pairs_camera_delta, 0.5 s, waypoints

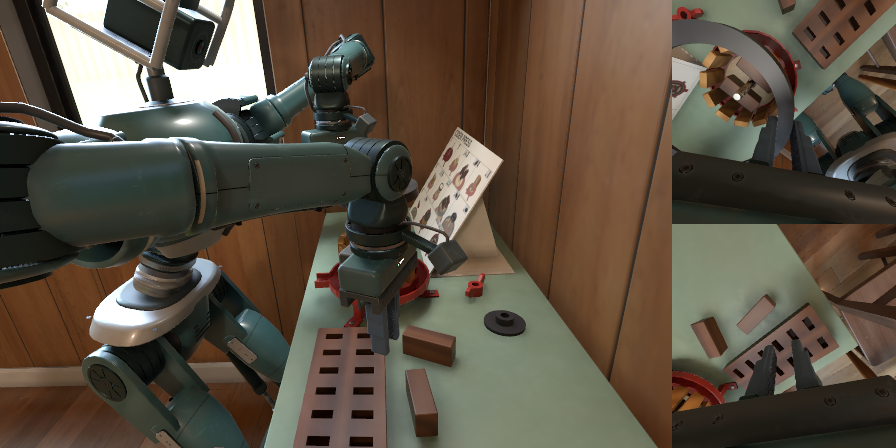R 60 136 483, 10 92 38, -51 38 -77, 20. L 6 -57 746, 7 93 36, -90 22 -38, 17. Base. Camera 480, -10 -92 -38

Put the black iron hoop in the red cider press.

R: position x=+0 y=+1 z=+0 | L: position x=+3 y=+69 z=+26 rotation rx=+0.1 ry=+0.0 rz=-0.2 grip=-17 | base forward=+1 left=+0 turn_left=+0.0
